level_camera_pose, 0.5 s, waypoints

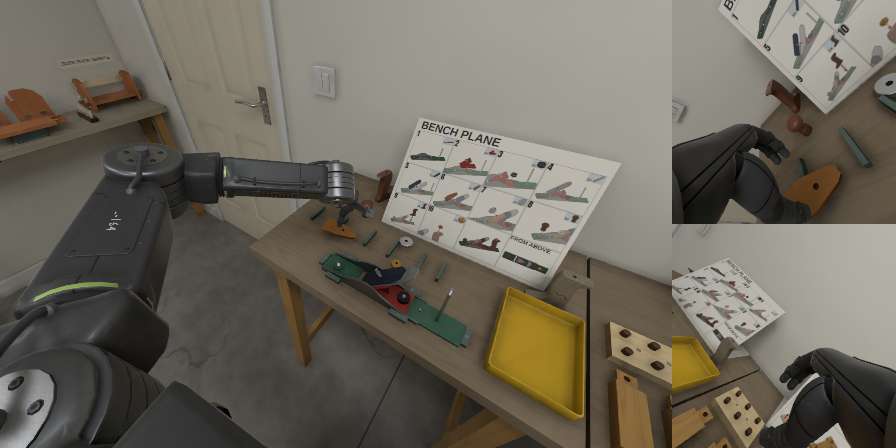R 529 334 65, 11 91 40, 25 -42 87, 52, tips 11 7 104, 18 72 105, 3 72 105, -8 31 50, -17 32 45. L 23 442 524, -15 98 14, -38 7 -92, 54, tips 13 -6 105, 20 -73 105, 5 -73 105, -8 -34 56, -18 -33 50. Base. Camera 1375, 0 67 74, 100 0 0
R632583266511591540525458587052t500500500i500500500m500500500r500500500l500500500 L506611381485598514462507408054t500500500i500500500m500500500r500500500l500500500 B500500500

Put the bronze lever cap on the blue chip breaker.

Rl501500500 L502626385480597515462506408054m500499500
